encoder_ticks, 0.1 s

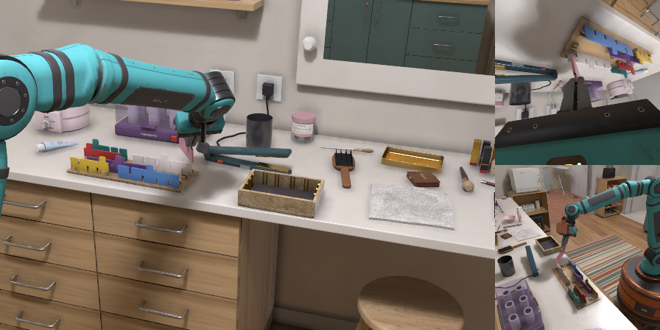R joints 3 13 96 44 55 -78, 859 84 134, 39 54 -74, -81 59 1, 3. Camera -255 -737 690, 79 46 -41, 52 -85 3
2082,2191,3138,2546,2668,1165,3

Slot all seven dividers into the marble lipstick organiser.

2133,2183,3147,2515,2603,1261,0
